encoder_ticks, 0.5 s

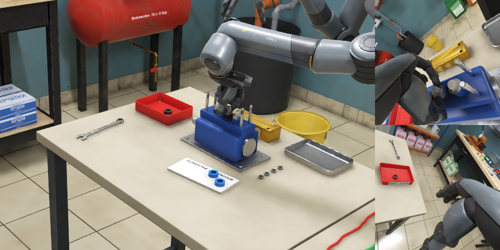R joints 9 10 -18 135 -2 -106 22, 480 -174 263, 0 0 -100, 100 0 0, 96, tips 17 -13 122, 29 106 123, 6 107 125, -18 107 121. L joints 35 53 -38 90 100 -81 -91, 535 216 113, 12 -7 -99, 45 89 -1, 10, tips 17 -27 108, 25 -62 109, 6 -44 66, -13 -41 58. Torso joints 739. Base. Camera 634 1745 787, 0 -90 -43, -100 -3 5
2154,2157,1848,3584,2031,842,2297,96,17,-13,122,29,106,123,6,107,125,-18,107,121,2450,2656,1619,3070,3188,1123,1015,10,17,-27,108,25,-62,109,6,-44,66,-13,-41,58,739,0,0,2048

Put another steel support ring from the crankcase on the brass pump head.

2155,2157,1849,3585,2031,840,2296,96,17,-13,122,29,106,124,6,107,125,-18,107,121,2462,2682,1634,3104,3211,1106,1046,0,17,-29,106,25,-57,107,6,-44,64,-13,-42,56,738,0,0,2048
